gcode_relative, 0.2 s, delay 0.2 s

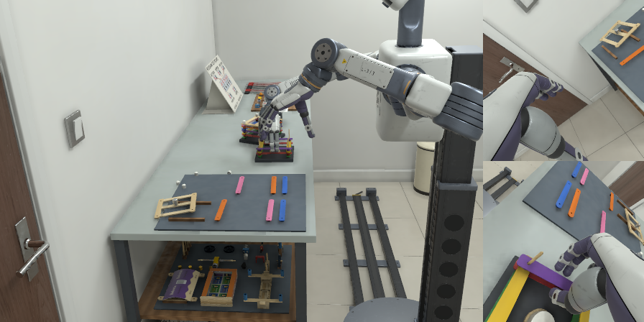R 512 -336 63, -1 0 -100, -4 100 0, 24, tips 15 27 125, 24 66 125, 7 66 125, -10 41 66, -21 39 59. L 374 388 368, 0 0 -100, -100 0 0, 96, tips 15 12 123, 21 -106 124, 4 -106 125, -13 -107 122, -28 -104 102. Base. Camera 236 1556 761, 20 -91 -37, -98 -20 -6

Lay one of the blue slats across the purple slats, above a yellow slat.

T1 G91 G1 X-0.1 Y0.0 Z23.8 A0.0 B0.0 C0.0 S24.1
